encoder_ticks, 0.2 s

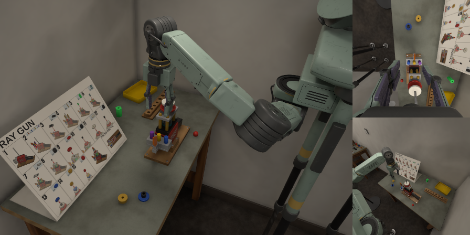R joints -87 112 67 101 63 107 63, 600 230 1054, 0 1 -100, 100 8 0, 55. Torso joints 613. Base. Camera 244 870 1571, 33 -72 -61, -89 -45 6
1054,3323,2806,3193,2767,3268,2768,55,613,0,0,2048

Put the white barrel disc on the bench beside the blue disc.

1115,3336,2774,3189,2743,3295,2690,60,613,0,0,2048
